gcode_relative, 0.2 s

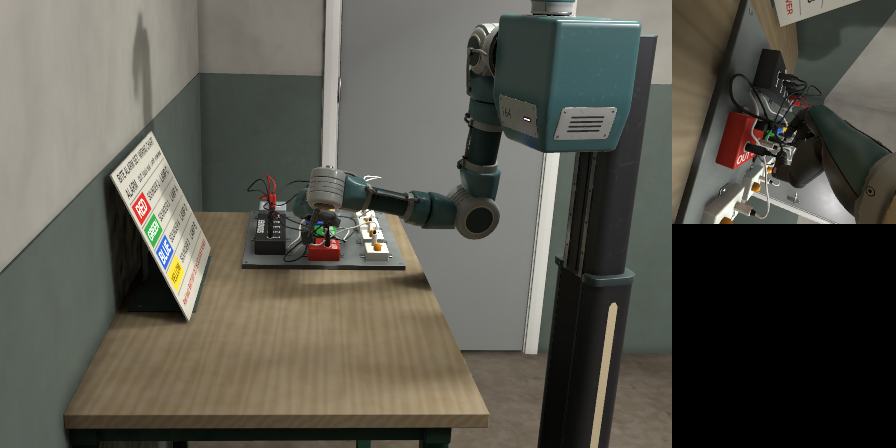R 337 -401 75, -62 -53 -58, 66 -75 0, 12, tips 17 28 107, 17 66 108, 6 44 77, -10 40 67, -21 39 59. Base. Camera 774 1262 591, -26 -92 -29, -97 26 3

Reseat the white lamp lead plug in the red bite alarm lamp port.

G91 G1 X0.2 Y-0.2 Z26.5 A0.7 B-0.8 C0.1 S17.7
M100 (thumb) -0.4 -6.7 -0.5
M100 (index) -0.2 5.6 -0.4
